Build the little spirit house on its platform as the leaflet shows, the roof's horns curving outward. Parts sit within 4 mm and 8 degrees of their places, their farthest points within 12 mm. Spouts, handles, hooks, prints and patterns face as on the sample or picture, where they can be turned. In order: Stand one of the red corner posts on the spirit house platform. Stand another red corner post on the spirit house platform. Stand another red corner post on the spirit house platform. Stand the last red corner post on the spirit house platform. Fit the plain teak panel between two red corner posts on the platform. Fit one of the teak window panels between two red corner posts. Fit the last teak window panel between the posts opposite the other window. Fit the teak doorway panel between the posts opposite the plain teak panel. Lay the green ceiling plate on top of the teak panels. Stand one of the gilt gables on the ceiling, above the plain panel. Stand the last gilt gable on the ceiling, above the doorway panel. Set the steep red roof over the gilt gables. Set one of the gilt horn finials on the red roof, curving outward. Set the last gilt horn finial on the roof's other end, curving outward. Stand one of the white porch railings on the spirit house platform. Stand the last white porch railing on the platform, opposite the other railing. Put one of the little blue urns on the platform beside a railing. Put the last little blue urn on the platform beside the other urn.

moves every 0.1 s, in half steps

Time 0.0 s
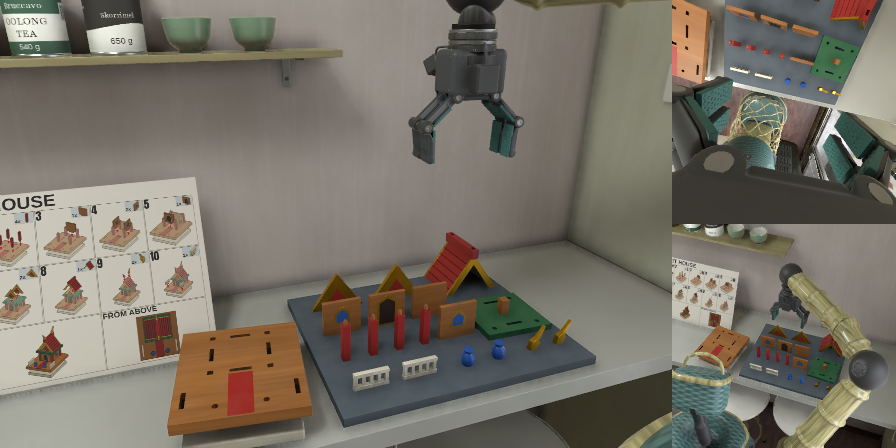C521 R543543428499600500597501526112e652489377

hold
R494496499
R485488500500500500490
R467504500
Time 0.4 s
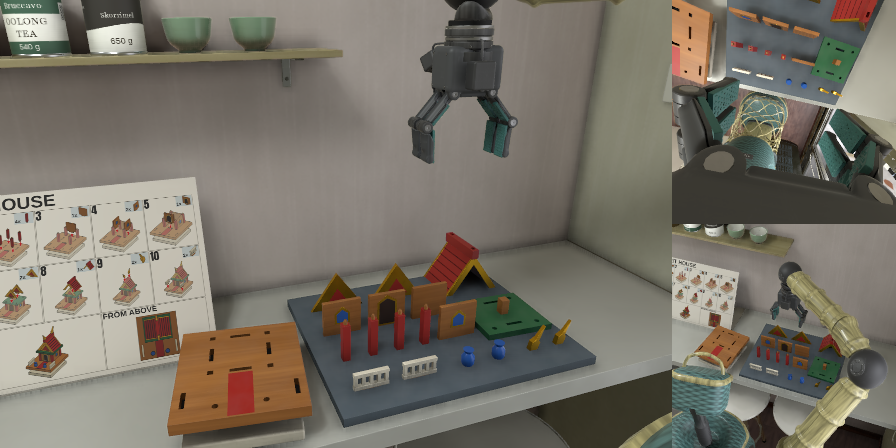C521 R541541428499600500597501525102e650489377

R444536503500500500483
R431564506500498500500e445508530
R429576505500498500479e442512535
R430580503e440512534
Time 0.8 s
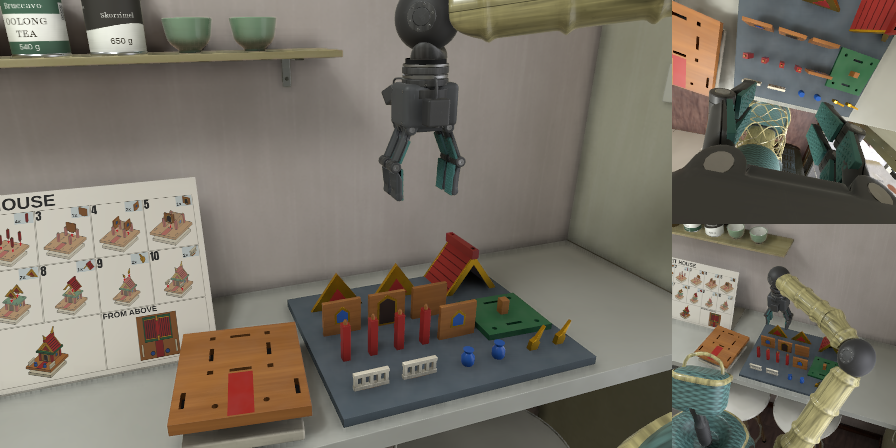C521 R527555430500600499596500526070e639490382

R430580503502498501480e439514534
R430580503e439518534
R430580503499500502480e437520533
R435582503499500502500e435522532
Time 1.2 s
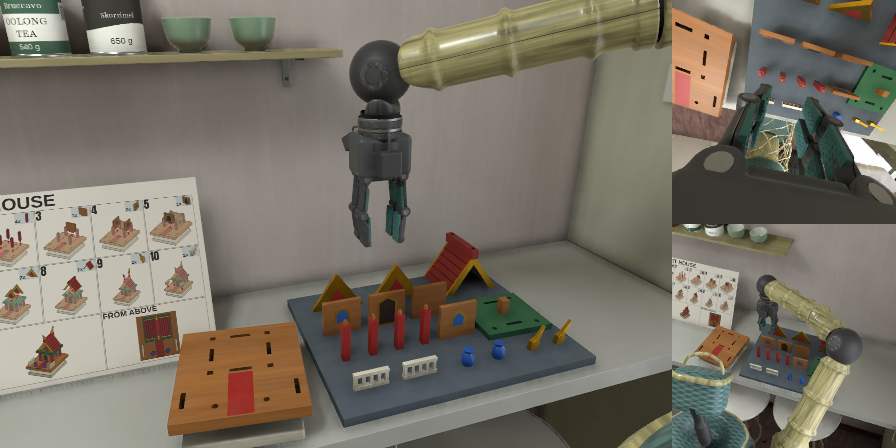C521 R513571430500600499596500527040e624493389

R437586502502498501491e438526531
R444590503
R454592503
R471580502e464526525
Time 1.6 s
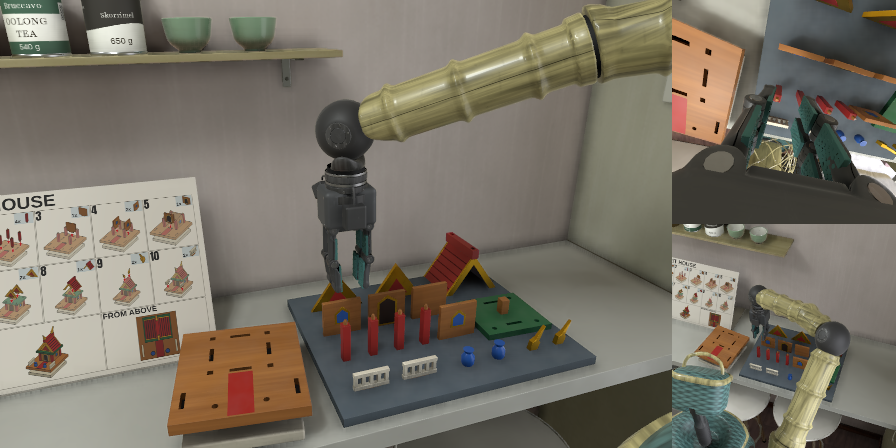C521 R500593431500600500596500528031e611499395

R485562500499498502500
R494540499
R497520501
R498506499
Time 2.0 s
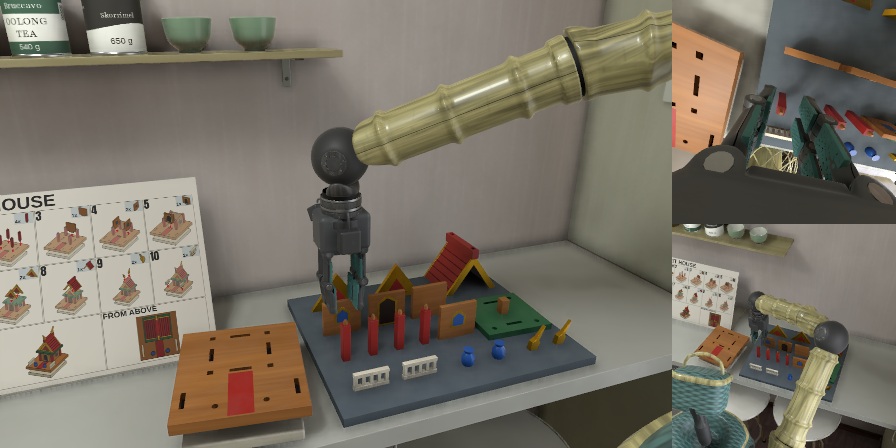C521 R499600431500600499596500529031e607503399

hold
hold
R502500501
R500510500
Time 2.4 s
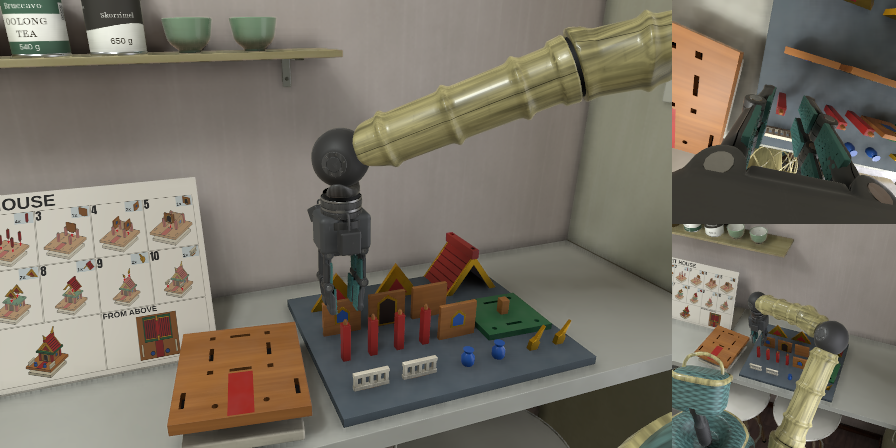C521 R499601431500600500596501529031e608503399

R500526500
R500546500502498501500
R502558501e492520518
R500554500500498500500
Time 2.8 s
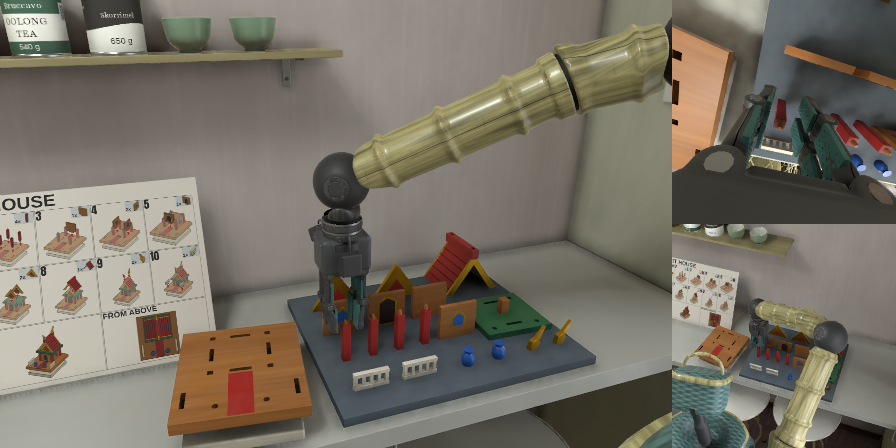C521 R499611431499600500595501530031e606505401

R500544500
R500524500
R501512498
hold
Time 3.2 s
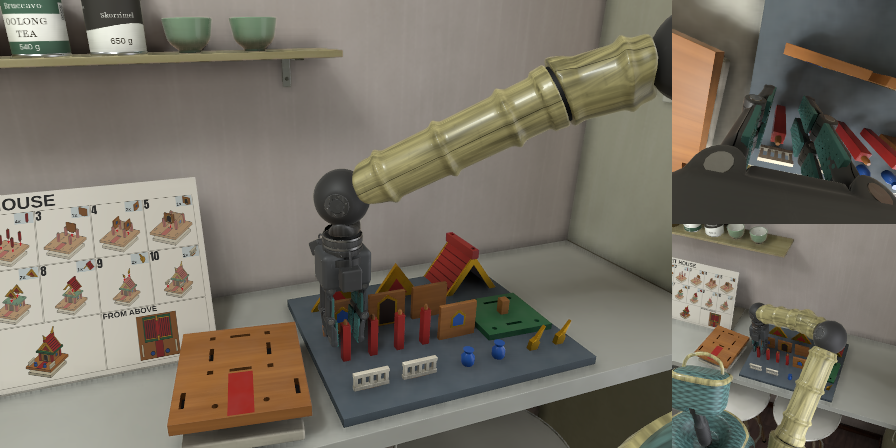C521 R499616432499600500595501530031e604507403

hold
R498500499500500500469
hold
hold
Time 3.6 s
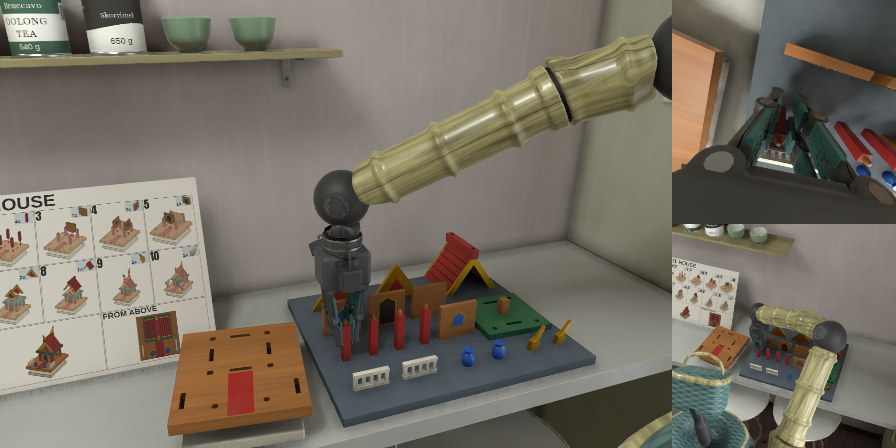C521 R499616431499600500595501530015e604507403

hold
hold
hold
R500496500
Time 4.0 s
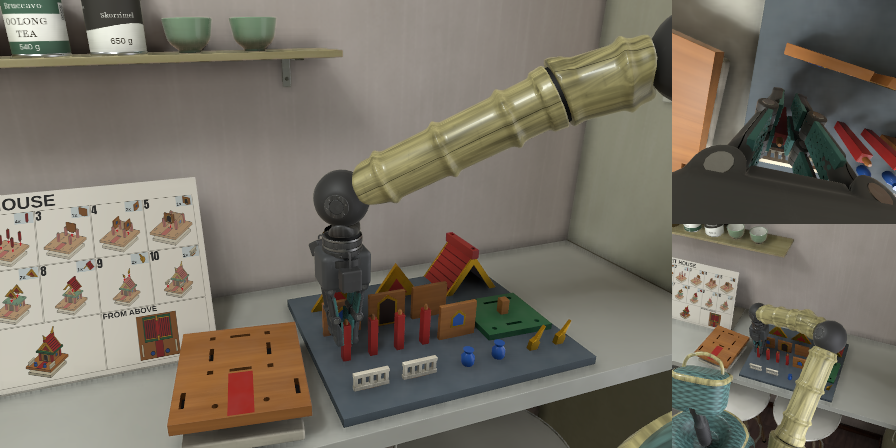C521 R499616432499600500595501530012e604507403

R500484500
R498466499e510492493
R490438498500502500500e507484485
R475416497500504500500e494478480
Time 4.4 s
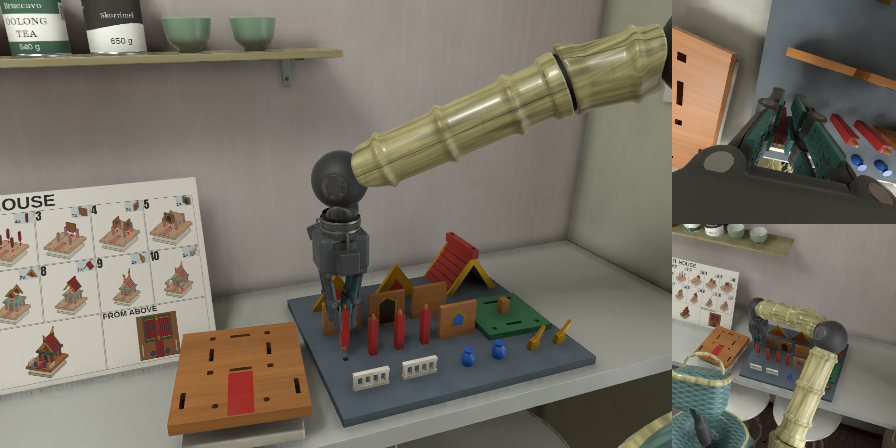C521 R498607431499600500596501529012e605505401

R444418497500506500500e463482479
R417436495501506498500e433494483
R398460493501506498500e412506486
R391476494500506500500e402514488
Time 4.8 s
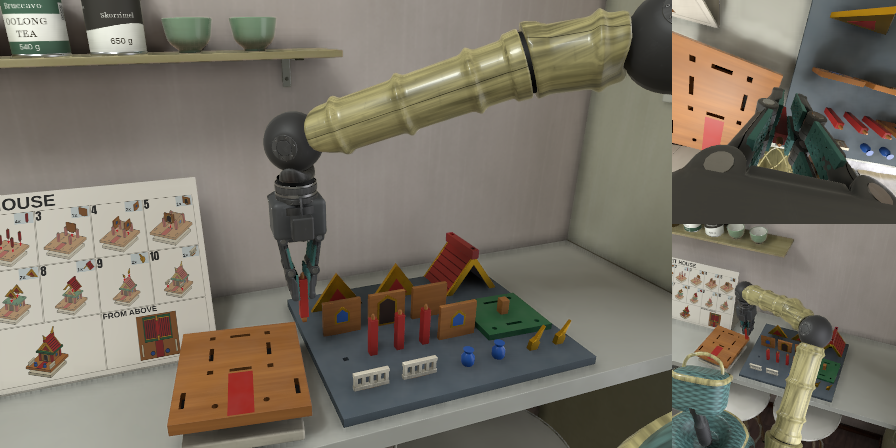C521 R479594430500600500597500525012e593504397

R389486493499506502500e399522489
R389492493500506500500e400528488
R391502492502508501500e399534485
R396510492502506501500e404538485
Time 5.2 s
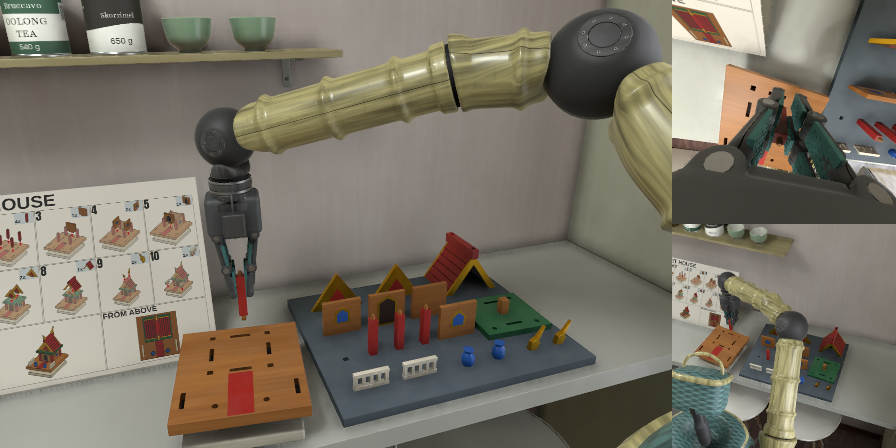C521 R455593429500600500598500520012e570510395

R419520494502504501500e425538490
R449528497e453528496
R477524498499502502500e478518501
R494514499
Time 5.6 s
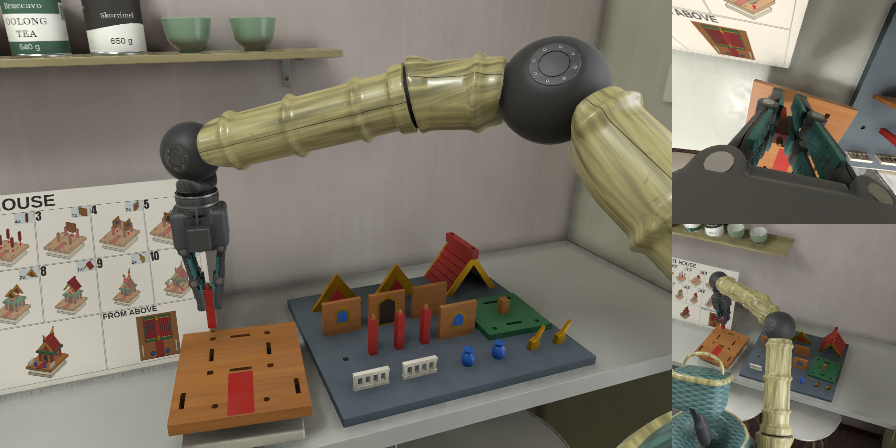C521 R445597428500600499598500518012e558516393

hold
hold
hold
R498502499
R496506498503500499500
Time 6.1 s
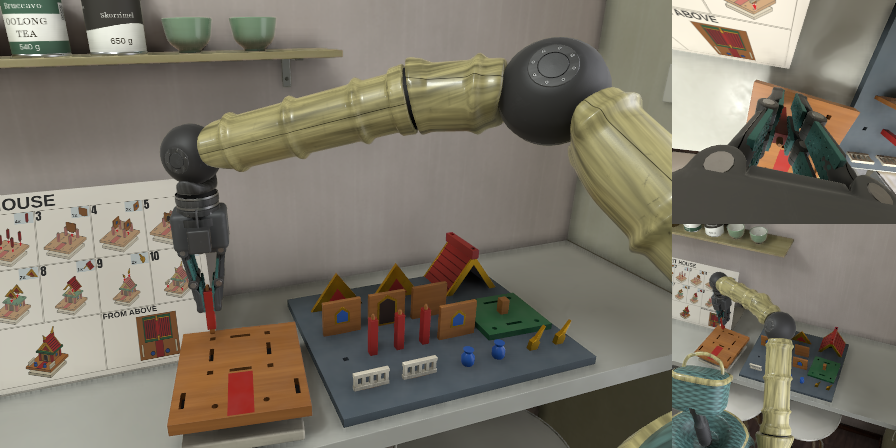C521 R445598428500600499598500518012e558517394

R498512499
R500514500
R500516500
R500516500
